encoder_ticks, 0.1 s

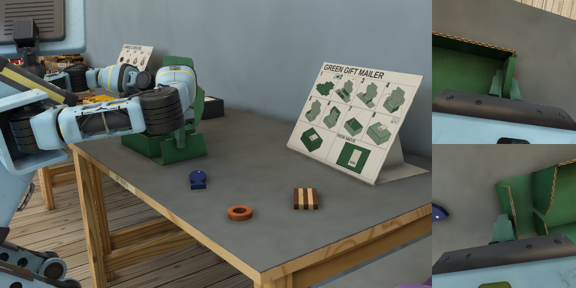R joints 134 45 -89 105 -81 91 -119, 520 -200 59, 1 7 -100, 1 100 7, 0. L joints 132 27 -96 87 117 -100 60, 488 129 25, -43 1 -90, 1 100 1, 9. Torso joints 260. Base. Camera -157 -1509 473, 50 82 -28, 84 -54 -6
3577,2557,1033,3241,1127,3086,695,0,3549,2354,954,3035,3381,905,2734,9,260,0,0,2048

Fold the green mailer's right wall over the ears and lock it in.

3546,2577,1040,3242,1128,3047,674,0,3526,2336,943,2988,3413,874,2720,6,260,0,0,2048
